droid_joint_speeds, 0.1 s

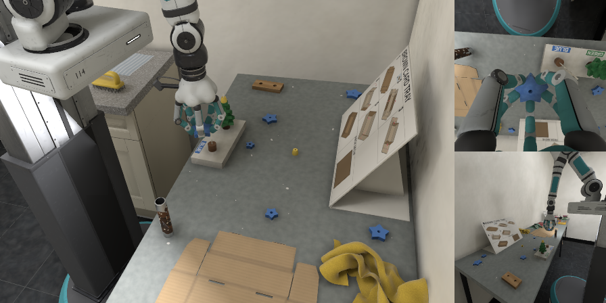R joints -24 29 143 -3 8 -23, 340 122 978, 1 -1 -100, 65 76 0, 40, tips 0 -26 146, 26 -8 146, 17 23 146, -17 23 146, -26 -8 146. Torso joints 867. Base. Camera 818 -552 1568, -40 66 -64, 88 46 -7

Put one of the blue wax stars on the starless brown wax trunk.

[-0.58, -0.44, 0.01, -0.05, 0.42, 0.21, 0.84, 0.000, 0.000, 0.000, 0.000, 0.000, 0.000, 0.000, 0.000, 0.000, 0.000, 0.000, 0.000, 0.000, 0.000, 0.000, 0.000, 0.000, 0.000, 0.00]
